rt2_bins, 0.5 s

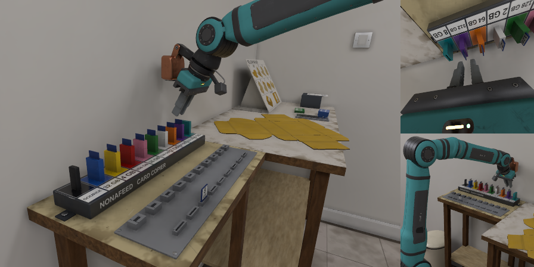R 772 -129 113, 49 -3 -87, 6 100 0, 16. Camera 415 482 258, 41 -87 -29, -90 -44 4

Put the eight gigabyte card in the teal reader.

0 90 175 134 128 128 55 218
